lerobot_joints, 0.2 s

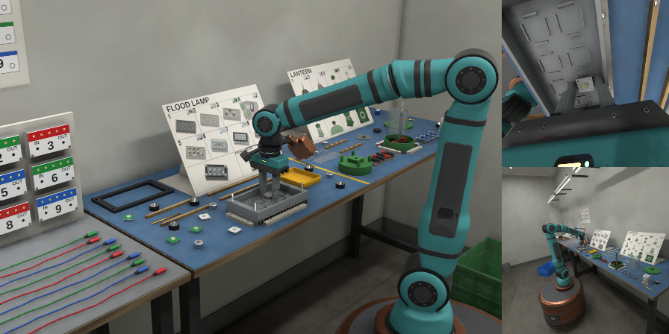R joints -20 -9 122 0 67 112, 508 161 36, 0 -1 -100, 100 -3 0, 36. Base. Camera -509 1401 730, 62 -70 -36, -75 -66 1
{"j1.pos": -19.9, "j2.pos": -9.0, "j3.pos": 122.0, "j4.pos": -0.2, "j5.pos": 67.1, "j6.pos": 111.7, "grip.pos": 33, "forward.pos": 0.0, "left.pos": 0.0, "turn_left.pos": 0.0}

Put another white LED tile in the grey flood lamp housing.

{"j1.pos": -20.5, "j2.pos": -9.7, "j3.pos": 119.0, "j4.pos": -0.1, "j5.pos": 70.5, "j6.pos": 110.2, "grip.pos": 33, "forward.pos": 0.0, "left.pos": 0.0, "turn_left.pos": 0.0}
